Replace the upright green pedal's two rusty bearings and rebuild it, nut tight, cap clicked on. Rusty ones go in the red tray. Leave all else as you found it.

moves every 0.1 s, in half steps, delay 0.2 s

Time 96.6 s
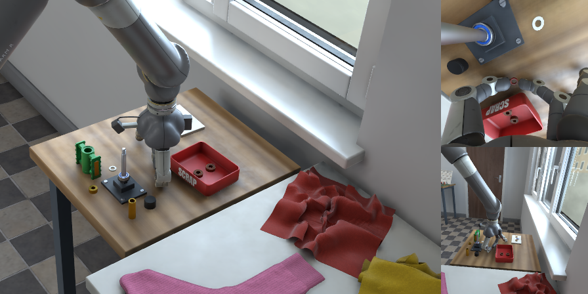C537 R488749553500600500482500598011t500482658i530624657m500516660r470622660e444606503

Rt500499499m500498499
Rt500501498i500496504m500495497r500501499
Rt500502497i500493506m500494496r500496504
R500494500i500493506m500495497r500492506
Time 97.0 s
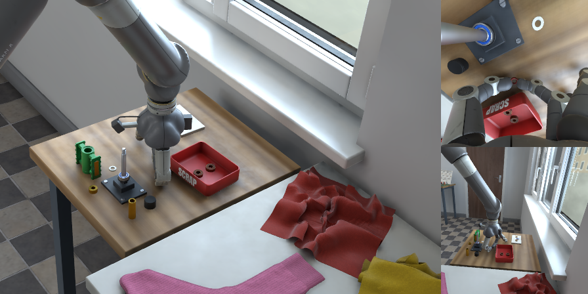C537 R488749553500600500482500598008t500483659i530624657m500514661r470621660e444606503

R498480498500504500500t500504498i500492506m500494497r500491507
R489458493500512500500i500492506r500492506
R477436484500522500500i500492506r500492505
R468424475500534500500i500492505r500496503
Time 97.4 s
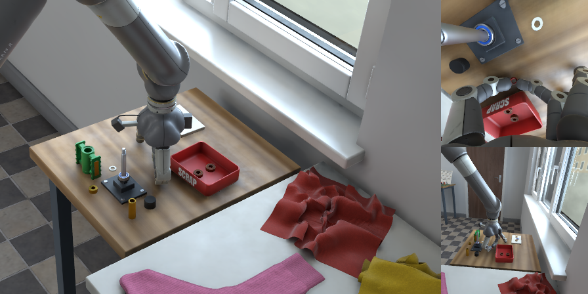C537 R488746552500600500484500599008t500482658i530616664m500513660r470613666e442603501

R462416471498542500500i500492505r500496502
R456416468498544502500i500492505r500496503
R454420466500544502500i500492504r500498501
R458436467500538500500r500497501
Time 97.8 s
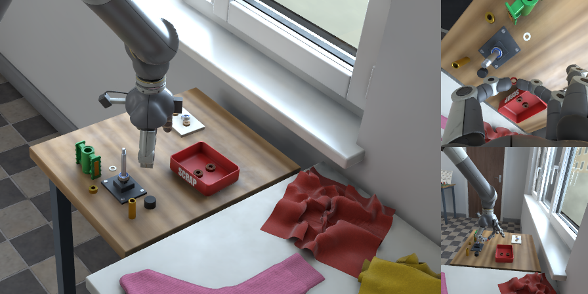C537 R480729547501600501511499599008t500482658i530606671m500513660r470607671e429590492

R462458471498526500500i500496502r500502499
R471484482498516502500i500495502
R487506491498510502500
R496512498498506502500
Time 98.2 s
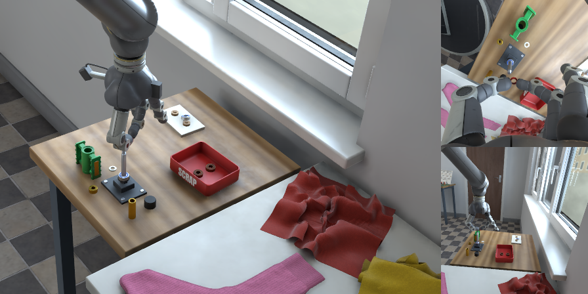C537 R471716540501600501535499594008t500482658i530599674m500513660r470602674e420583484

hold
hold
hold
hold
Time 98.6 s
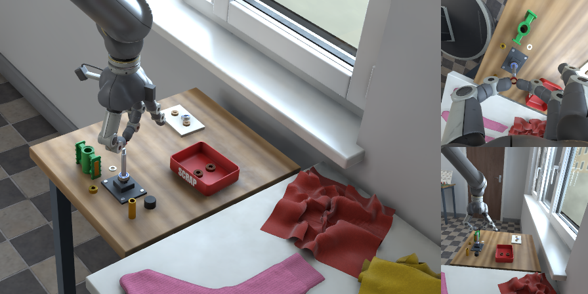C537 R470718540500600500539500592008t500482658i530595676m500513660r470606672e420584485

R500508500
R500516500
R502520500
R502520500
